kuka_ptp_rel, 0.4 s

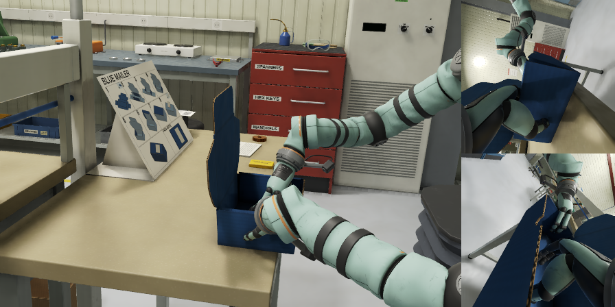R joints 45 36 -45 102 69 -69 2, 496 -56 815, 21 -5 -98, 34 94 3, 49, tips 10 7 104, 16 68 105, 4 69 105. L joints 34 39 -34 97 92 -43 -61, 526 81 834, 53 -31 -79, 1 93 -35, 5, tips 13 -29 102, 18 -45 103, 4 -48 104. Torso joints 231. Base. Camera 427 946 1255, 15 -94 -29, -98 -17 4

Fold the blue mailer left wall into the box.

R: PTP_REL {A1 0.01, A2 0.00, A3 0.01, A4 -0.07, A5 0.05, A6 0.04, A7 -0.07}
R: GRIP(47.1)
L: PTP_REL {A1 3.95, A2 0.98, A3 -4.00, A4 2.18, A5 -11.49, A6 -5.03, A7 12.84}
L: GRIP(0.0)
L: SET_thumb({thumb_x -1.0, thumb_y 8.5, thumb_z 6.1})
L: SET_index({index_x 0.7, index_y -6.6, index_z 3.8})
L: SET_middle({middle_x -0.5, middle_y -2.4, middle_z 2.0})
